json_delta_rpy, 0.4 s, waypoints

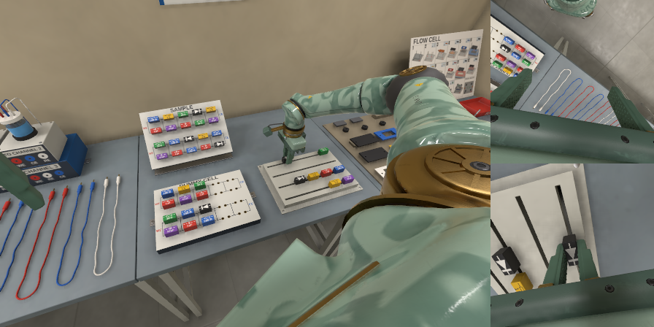R 388 -553 45, -1 -1 -100, 90 -43 0, 16. L 340 76 414, 0 0 -100, 0 100 0, 110. Base. Head -44 46. Camera 95 -56 595, 50 -48 -72, -69 -72 0

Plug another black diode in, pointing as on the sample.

{"right": {"position": {"x": 3.8, "y": 7.5, "z": 40.7}, "rotation": {"roll": 0.1, "pitch": -0.1, "yaw": 0.7}, "grip": 0.00}, "left": {"position": {"x": 0.0, "y": 0.2, "z": 0.0}}, "base": {"forward": 0.1, "left": 0.2, "turn_left": 0.0}, "head": {"pan": 0.1, "tilt": 0.0}}
